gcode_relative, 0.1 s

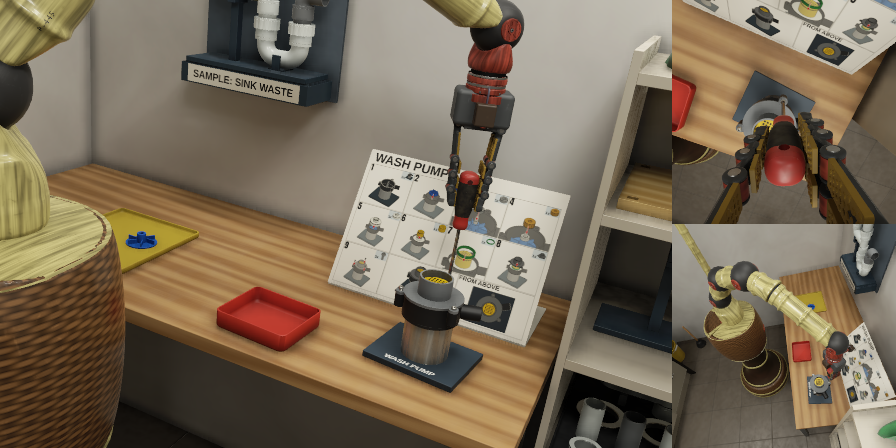R 543 -531 295, 0 0 -100, 34 -94 0, 30. Base. Camera -635 -738 666, 88 32 -36, 38 -92 11

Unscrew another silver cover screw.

G91 G1 X0.9 Y-0.3 Z-0.6 A-0.1 B0.0 C12.5 S21.0
